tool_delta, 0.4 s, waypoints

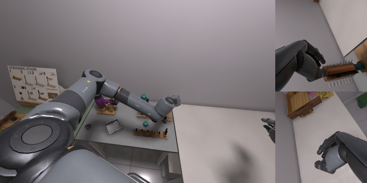R 589 416 213, 8 54 84, 69 58 -43, 17, tips 17 30 124, 25 64 124, 6 63 124, -13 40 66. L 217 530 433, -10 70 71, -98 4 -18, 14, tips 17 -31 124, 25 -61 124, 6 -62 125, -13 -40 65. Base. Camera 757, 0 70 71, 100 0 0

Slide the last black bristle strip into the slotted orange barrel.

R500500500500500500501t501500500i500500500m500500500r500500500 L490501476501500501504t500502500i500498500m500498500r500500500 B500500500
